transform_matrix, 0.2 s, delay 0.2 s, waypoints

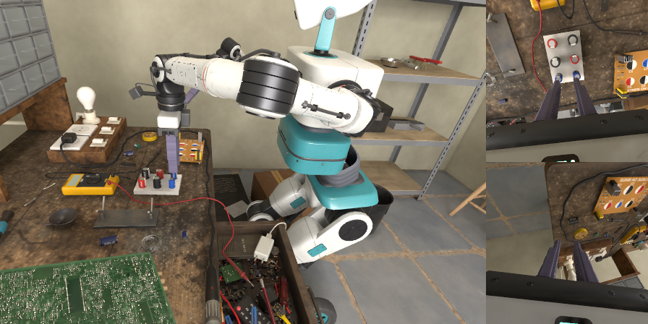R 476 -235 126, 63 25 -74, 4 94 34, 28. L 479 167 75, 0 -1 -100, -1 -100 1, 28. Base. Camera 384 824 486, -12 -85 -51, -99 9 9
right matrix: -0.779 0.035 0.626 0.476 0.240 0.939 0.245 -0.235 -0.580 0.341 -0.740 0.126; gripper: 0.028
left matrix: 1.000 -0.010 -0.001 0.479 -0.010 -1.000 -0.006 0.167 -0.001 0.006 -1.000 0.075; gripper: 0.028
base: 0.000 0.000 0.000

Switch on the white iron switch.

right matrix: -0.769 0.004 0.639 0.586 0.119 0.983 0.137 -0.125 -0.627 0.182 -0.757 0.118
left matrix: 1.000 0.001 -0.001 0.486 0.001 -1.000 -0.001 0.186 -0.001 0.001 -1.000 0.068
